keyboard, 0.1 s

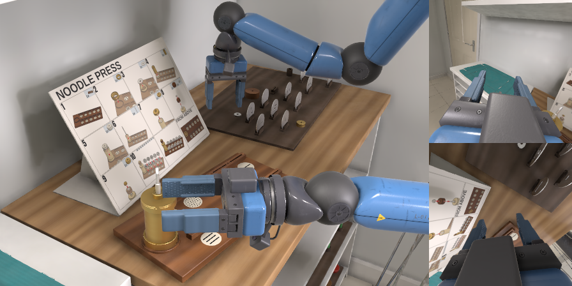R 33 535 1136, -3 100 5, 98 2 21, 68. L -54 401 525, -100 0 -8, -8 0 100, 63. Base. Camera 670, 1 50 86, 100 -1 0

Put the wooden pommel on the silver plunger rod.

R> d8 f4 w26 q2 x2
